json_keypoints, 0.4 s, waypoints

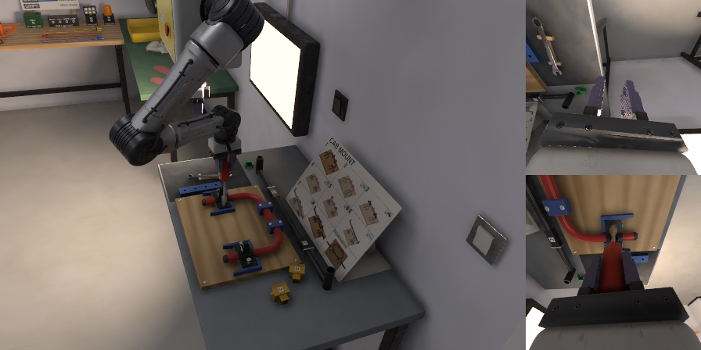R 55 -95 205, 0 0 -100, -99 -12 0, 29. L 62 321 207, 0 -1 -100, 26 96 -1, 28. Base. Camera -266 -1189 993, 31 75 -58, 94 -35 6
{"right": {"points": [55.2, -94.5, 325.0, 79.0, -91.7, 204.9, 30.3, -97.4, 205.1]}, "left": {"points": [62.2, 321.6, 327.0, 68.2, 344.0, 206.9, 55.7, 298.0, 207.1]}, "base": [0.0, 0.0, 0.000]}

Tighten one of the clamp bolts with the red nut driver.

{"right": {"points": [53.5, -94.0, 326.6, 61.3, -87.4, 206.7, 46.5, -100.8, 206.6]}, "left": {"points": [62.2, 321.7, 326.8, 68.2, 344.0, 206.7, 55.7, 298.0, 207.0]}, "base": [0.0, -0.1, 0.000]}
